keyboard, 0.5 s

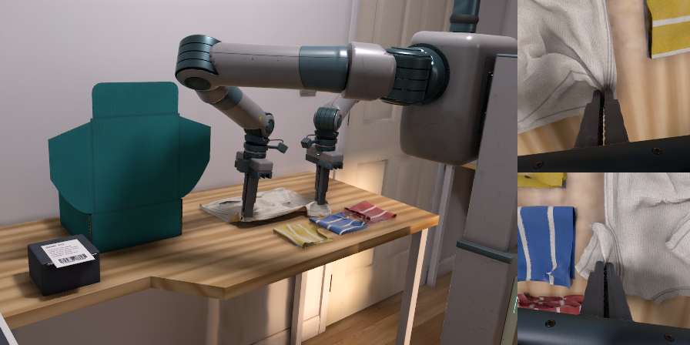R 224 505 1493, 0 100 0, -52 0 86, 3. L -4 506 1353, -7 100 -4, 53 0 -85, 4. Base. Camera 547, 2 27 96, 100 -6 0

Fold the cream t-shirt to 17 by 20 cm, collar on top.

R> a15 r16 w17 k4 q5 l3 x3 L> a6 r6 w10 k3 q4 x2
